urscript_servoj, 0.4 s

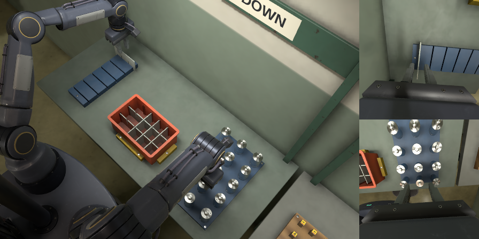R joints 9 5 6 108 -22 67 6, 378 -293 181, 0 0 -100, 0 -100 0, 50. L joints 19 47 25 61 -39 77 -82, 598 316 104, 0 0 -100, -100 0 0, 26. Torso joints 510. Base. Camera 79 -458 1138, 37 32 -87, 69 -72 3
servoj([0.1557, 0.0865, 0.0987, 1.8915, -0.3882, 1.1680, 0.0962]) # right
rq_move(139) # right
servoj([0.3382, 0.8263, 0.4322, 1.0652, -0.6854, 1.3439, -1.4318]) # left
rq_move(195) # left
set_torso([0.510])
set_base([0.000, 0.000, 0.0000])

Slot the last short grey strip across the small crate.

servoj([0.3600, 0.8857, 0.4071, 1.1037, -0.7055, 1.2450, -1.4167]) # left
set_base([0.000, 0.000, 0.0002])
